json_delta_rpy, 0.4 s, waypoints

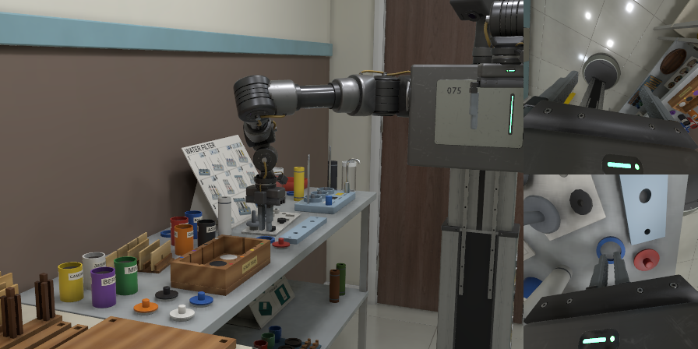R 133 -592 46, 0 0 -100, 3 100 0, 12. L 452 82 408, 0 0 -100, 26 -97 0, 110. Base. Camera 1839 161 528, -90 -40 -17, -41 91 0

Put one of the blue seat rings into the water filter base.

{"right": {"position": {"x": 0.1, "y": 0.1, "z": -21.9}}, "left": {"position": {"x": -0.2, "y": -0.3, "z": 0.1}}}
